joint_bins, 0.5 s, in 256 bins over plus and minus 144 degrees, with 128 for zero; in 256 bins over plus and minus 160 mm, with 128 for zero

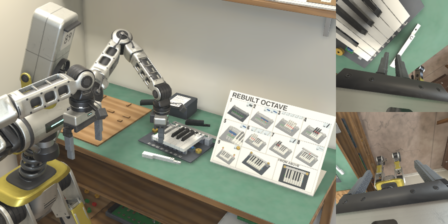R joints 139 35 -99 106 -46 98 -109, 322 -113 341, 0 0 -100, 0 -100 0, 110. L joints 25 118 -46 130 99 -61 46, 252 420 78, 0 0 -100, 42 -91 0, 18. Torso joints 410. Base. Camera 1098 -967 1033, -45 77 -46, 86 52 2

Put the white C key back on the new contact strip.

128 128 128 128 128 128 128 255 126 123 133 130 125 124 122 41 128 128 128 128
